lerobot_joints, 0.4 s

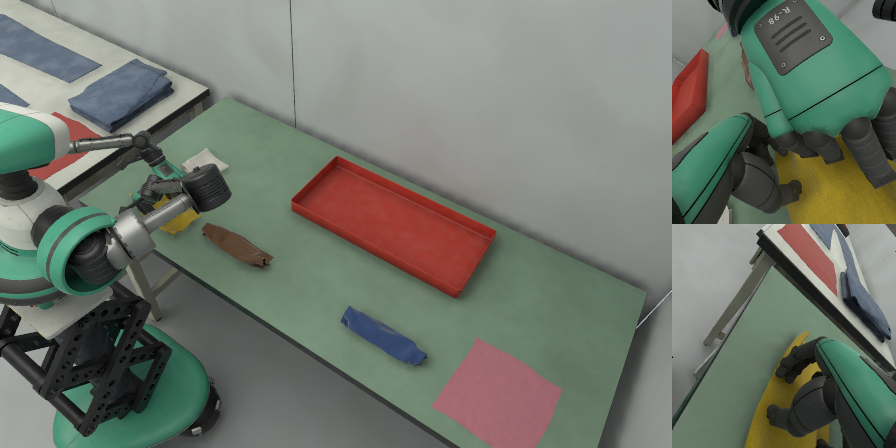R joints 104 17 -125 110 58 -23 29, 363 94 16, 11 -1 -99, 11 99 0, 34, tips 15 22 124, 23 71 125, 6 71 125, -10 40 66, -22 39 60. L joints 52 42 -59 95 88 -67 -55, 455 80 15, 1 0 -100, 7 100 0, 20, tips 15 -22 124, 15 -71 125, 6 -44 74, -10 -40 66, -21 -40 59. Torso joints 253. Base. Camera -218 -1026 1274, 55 36 -76, 58 -82 3
{"right_j1.pos": 103.9, "right_j2.pos": 17.1, "right_j3.pos": -124.8, "right_j4.pos": 110.4, "right_j5.pos": 57.7, "right_j6.pos": -23.1, "right_j7.pos": 29.1, "right_grip.pos": 36, "right_thumb_x.pos": 14.5, "right_thumb_y.pos": 21.8, "right_thumb_z.pos": 124.2, "right_index_x.pos": 23.2, "right_index_y.pos": 70.7, "right_index_z.pos": 125.0, "right_middle_x.pos": 6.0, "right_middle_y.pos": 71.4, "right_middle_z.pos": 124.8, "right_ring_x.pos": -9.8, "right_ring_y.pos": 40.0, "right_ring_z.pos": 66.0, "right_little_x.pos": -21.7, "right_little_y.pos": 38.6, "right_little_z.pos": 59.9, "left_j1.pos": 52.4, "left_j2.pos": 41.6, "left_j3.pos": -59.0, "left_j4.pos": 95.3, "left_j5.pos": 87.9, "left_j6.pos": -67.4, "left_j7.pos": -55.5, "left_grip.pos": 21, "left_thumb_x.pos": 15.3, "left_thumb_y.pos": -22.1, "left_thumb_z.pos": 124.0, "left_index_x.pos": 15.4, "left_index_y.pos": -71.1, "left_index_z.pos": 125.2, "left_middle_x.pos": 6.3, "left_middle_y.pos": -43.5, "left_middle_z.pos": 74.0, "left_ring_x.pos": -9.8, "left_ring_y.pos": -40.5, "left_ring_z.pos": 65.8, "left_little_x.pos": -21.1, "left_little_y.pos": -39.6, "left_little_z.pos": 59.1, "t1.pos": 253.0, "forward.pos": 0.0, "left.pos": 0.0, "turn_left.pos": 0.0}

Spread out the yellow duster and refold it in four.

{"right_j1.pos": 103.7, "right_j2.pos": 17.1, "right_j3.pos": -124.9, "right_j4.pos": 110.3, "right_j5.pos": 57.6, "right_j6.pos": -23.1, "right_j7.pos": 29.1, "right_grip.pos": 27, "right_thumb_x.pos": 15.5, "right_thumb_y.pos": 26.8, "right_thumb_z.pos": 124.2, "right_index_x.pos": 24.2, "right_index_y.pos": 66.7, "right_index_z.pos": 125.0, "right_middle_x.pos": 6.0, "right_middle_y.pos": 67.4, "right_middle_z.pos": 124.8, "right_ring_x.pos": -9.9, "right_ring_y.pos": 39.9, "right_ring_z.pos": 65.6, "right_little_x.pos": -21.5, "right_little_y.pos": 38.6, "right_little_z.pos": 59.9, "left_j1.pos": 52.3, "left_j2.pos": 41.6, "left_j3.pos": -59.0, "left_j4.pos": 95.2, "left_j5.pos": 87.9, "left_j6.pos": -67.3, "left_j7.pos": -55.6, "left_grip.pos": 0, "left_thumb_x.pos": 18.2, "left_thumb_y.pos": -52.3, "left_thumb_z.pos": 114.5, "left_index_x.pos": 19.5, "left_index_y.pos": -41.7, "left_index_z.pos": 115.1, "left_middle_x.pos": 6.3, "left_middle_y.pos": -43.5, "left_middle_z.pos": 71.0, "left_ring_x.pos": -9.8, "left_ring_y.pos": -40.5, "left_ring_z.pos": 62.8, "left_little_x.pos": -21.1, "left_little_y.pos": -39.6, "left_little_z.pos": 57.1, "t1.pos": 252.6, "forward.pos": 0.0, "left.pos": 0.0, "turn_left.pos": 0.0}
